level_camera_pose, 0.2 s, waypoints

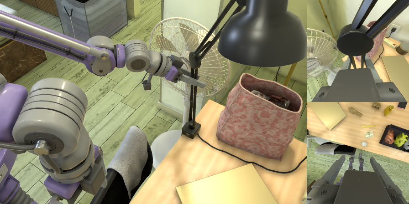R -115 493 209, 0 100 0, -40 0 -92, 80. L 144 643 682, 81 56 17, 29 -13 -95, 36. Camera 886, 0 74 68, 100 0 0
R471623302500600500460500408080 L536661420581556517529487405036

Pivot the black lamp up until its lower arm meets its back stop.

R471623303500600500460500408080 L534662426582556513530479407000
